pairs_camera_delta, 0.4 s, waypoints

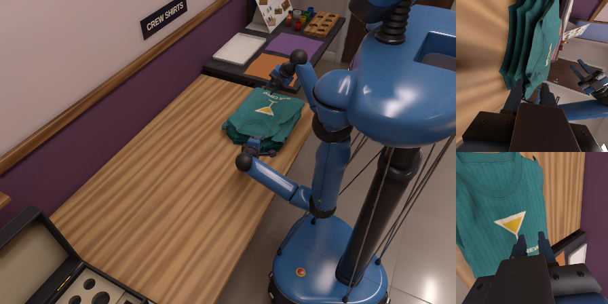R 195 -293 1623, -45 45 77, -76 -64 -7, 26. L 134 -44 1514, 31 -36 88, 9 -91 -41, 36. Base. Camera 1144, -3 -71 -70

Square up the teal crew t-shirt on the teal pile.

R: position x=+0 y=+0 z=+0 | L: position x=-145 y=-42 z=+53 rotation rx=+0.0 ry=+8.1 rz=+8.5 | base forward=+0 left=+0 turn_left=+0.0
